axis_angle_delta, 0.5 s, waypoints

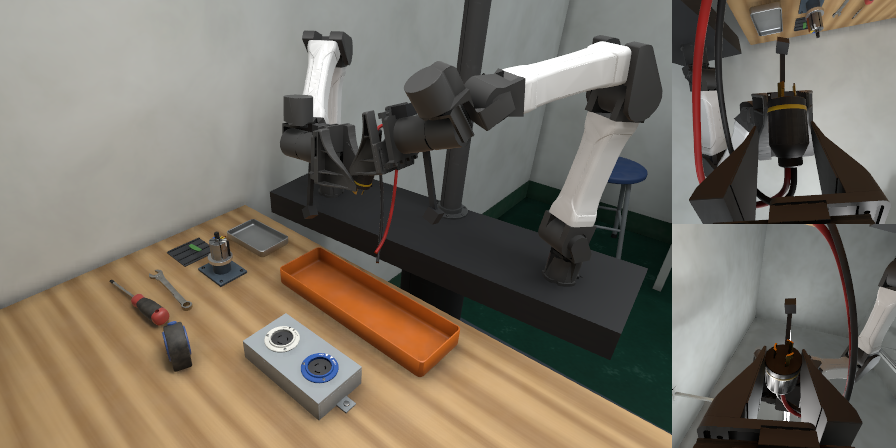R 320 -14 1066, 11 99 9, -99 12 -12, 37. L 312 -7 1099, 1 -94 -34, 99 -3 10, 56. Camera 928 433 1433, -66 -55 -51, -63 77 -1

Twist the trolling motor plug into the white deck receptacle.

right position: 0.0 0.0 0.0; rotation: -0.15 0.48 0.87 0.5; gripper: 2.7
left position: 0.3 0.0 0.3; rotation: -0.86 0.50 -0.02 0.1; gripper: 5.6
